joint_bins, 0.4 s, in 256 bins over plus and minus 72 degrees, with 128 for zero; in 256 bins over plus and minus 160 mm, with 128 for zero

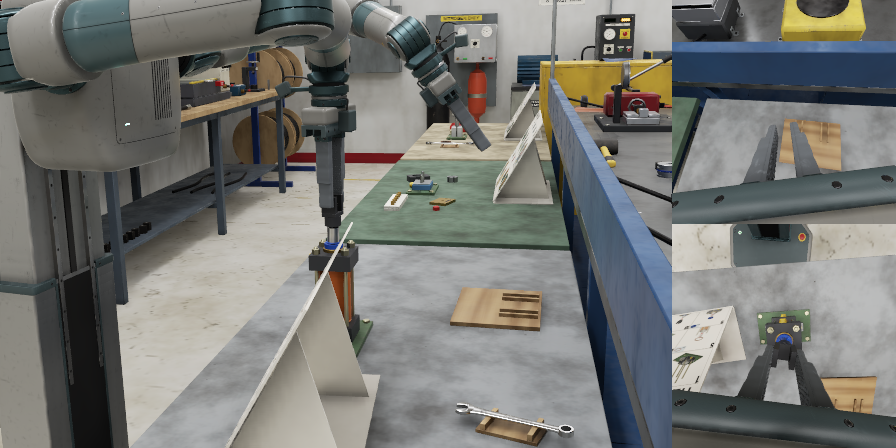R joints 98 -1 -100 110 -86 78 -66, 421 123 271, 0 0 -100, 8 100 0, 34. L joints 114 67 -120 121 -122 70 81, 629 442 333, 54 20 -82, 34 -94 0, 20. Torso joints 831. Base. Camera 937 -1200 561, -35 91 -23, 94 35 -3

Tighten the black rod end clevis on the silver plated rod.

130 127 126 127 130 126 208 0 128 128 128 128 128 128 128 40 129 128 128 128
